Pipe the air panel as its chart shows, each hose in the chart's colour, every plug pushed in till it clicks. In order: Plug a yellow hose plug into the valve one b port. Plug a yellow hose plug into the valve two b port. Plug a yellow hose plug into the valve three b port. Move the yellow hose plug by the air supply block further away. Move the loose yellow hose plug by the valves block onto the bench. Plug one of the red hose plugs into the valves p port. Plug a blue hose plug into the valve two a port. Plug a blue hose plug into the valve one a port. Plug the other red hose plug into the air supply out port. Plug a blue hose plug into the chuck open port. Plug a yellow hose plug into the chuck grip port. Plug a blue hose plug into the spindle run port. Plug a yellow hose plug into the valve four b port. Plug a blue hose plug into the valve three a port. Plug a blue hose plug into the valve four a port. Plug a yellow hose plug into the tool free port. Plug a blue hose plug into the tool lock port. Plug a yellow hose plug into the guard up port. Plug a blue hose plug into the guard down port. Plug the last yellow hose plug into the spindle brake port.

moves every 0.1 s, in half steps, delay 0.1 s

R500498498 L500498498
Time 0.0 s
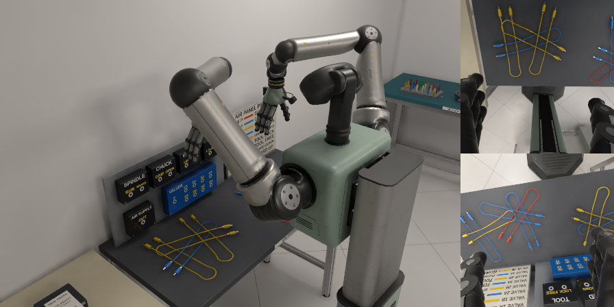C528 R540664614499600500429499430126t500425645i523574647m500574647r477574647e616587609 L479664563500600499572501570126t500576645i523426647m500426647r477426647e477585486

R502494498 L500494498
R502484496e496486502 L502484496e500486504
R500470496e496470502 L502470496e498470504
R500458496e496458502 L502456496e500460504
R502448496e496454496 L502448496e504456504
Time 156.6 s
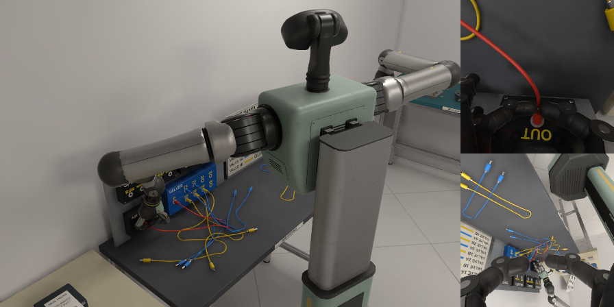C528 R627687656447582477539500408016t500482629i523601630m500516631r477602629e685616602 L418752573478594526429503429001t500511629i523423645m500493631r477422645e422642492

L504500498
hold
hold
Lt500491494i500497499m500514491r500498499
Lt500497497i500488493m500505495r500489494
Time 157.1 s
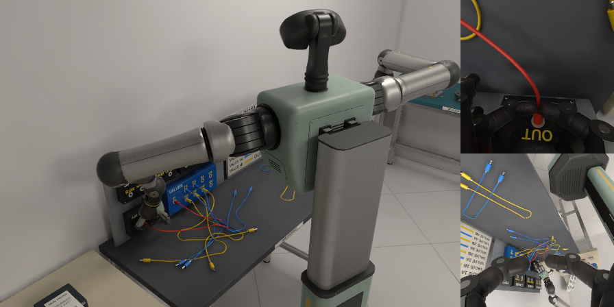C528 R627687656447582477539500408016t500482629i523601630m500516631r477602629e685616601 L419752573478594527429503429001t500512630i523422645m500493631r477422645e422641491

Lt500504499i500484491m500495498r500480488
Lt500506500i500480486m500491500
Lt500506500i500486490m500490501r500489492
Li500491493m500494501r500493494
Lt500502500m500498500r500495496
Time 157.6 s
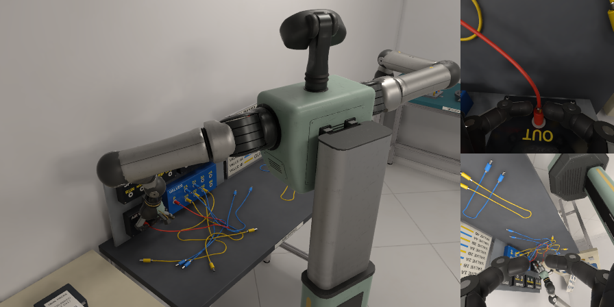C528 R627687656447582477539500408016t500482629i523601630m500516631r477602629e685616601 L419752573478594527429503430013t500516629i523401632m500486630r477403634e422641491

Lr500497498
L505490495r500498499
L514476487
L532456488500504500500
L557436495502508500500
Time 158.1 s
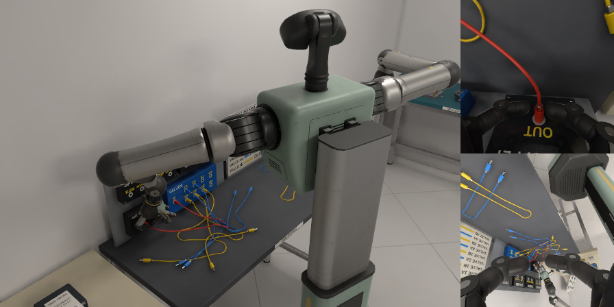C528 R627687656447582477539500408016t500482629i523601630m500516631r477602629e685616601 L420750572478594527429503430017t500518629i523397629m500484630r477397629e422640489

L574436521502516500500t500499500
L582452556502526500500
L585474580500530500500e492512584
L588484593500532500500e496518600
L586492591502532500500e505520599
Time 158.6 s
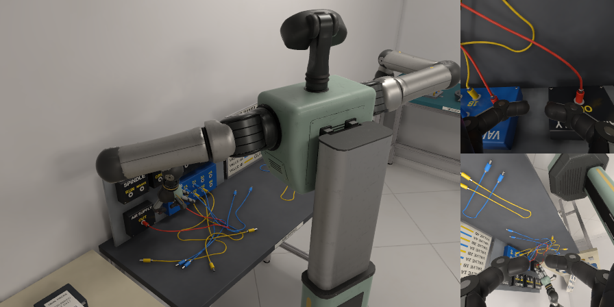C528 R627687656447582478539500408016t500482629i523601630m500516631r477602629e685616602 L440736582483593532418504443016t500518629i523397629m500484630r477398629e421639496

L587496585502532498500e511520596
L587496583502532498500e517518597
L591496583502532498500e523516599
L591498581502532498500
L591500581502532500500
